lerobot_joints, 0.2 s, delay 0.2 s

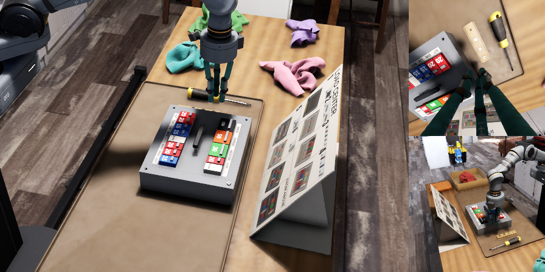R joints -49 31 59 61 -20 71 -15, 623 269 948, 1 0 -100, -24 97 0, 20. Torso joints 832. Base. Camera 836 -934 1837, -15 75 -65, 97 22 3
{"j1.pos": -49.3, "j2.pos": 31.2, "j3.pos": 58.8, "j4.pos": 60.9, "j5.pos": -19.7, "j6.pos": 70.6, "j7.pos": -15.4, "grip.pos": 16, "t1.pos": 832.3, "forward.pos": 0.0, "left.pos": 0.0, "turn_left.pos": 0.0}

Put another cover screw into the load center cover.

{"j1.pos": -50.4, "j2.pos": 28.5, "j3.pos": 63.7, "j4.pos": 59.8, "j5.pos": -18.3, "j6.pos": 66.1, "j7.pos": -15.7, "grip.pos": 16, "t1.pos": 832.4, "forward.pos": 0.0, "left.pos": 0.0, "turn_left.pos": 0.0}
